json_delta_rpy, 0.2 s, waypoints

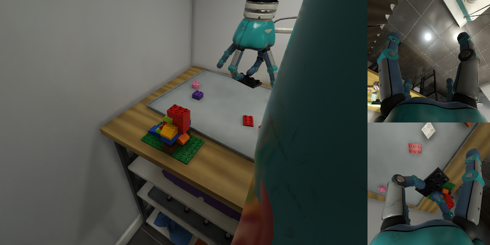R 210 -493 181, 0 0 -100, 37 93 0, 20, tips 0 -17 112, 84 0 117, 0 16 112, -84 0 118. L 98 518 185, 0 0 -100, 0 -100 0, 126, tips 0 73 123, 73 0 123, 0 -73 123, -73 0 123. Base. Head -58 40. Camera 120 -72 376, 41 -65 -64, -85 -53 0

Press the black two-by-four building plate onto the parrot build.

{"right": {"position": {"x": 75.1, "y": 88.1, "z": 2.3}, "rotation": {"roll": 0.4, "pitch": -0.1, "yaw": 13.0}, "grip": 0.04, "thumb": {"thumb_x": 0.0, "thumb_y": 13.0, "thumb_z": -9.5}, "index": {"index_x": -4.6, "index_y": 0.0, "index_z": 2.5}, "middle": {"middle_x": 0.0, "middle_y": -20.5, "middle_z": -16.5}, "ring": {"ring_x": 4.5, "ring_y": 0.0, "ring_z": 1.7}}, "left": {"position": {"x": 0.7, "y": 0.1, "z": -0.1}, "rotation": {"roll": 0.0, "pitch": 0.0, "yaw": -0.1}}, "base": {"forward": -0.1, "left": 0.0, "turn_left": 0.0}}
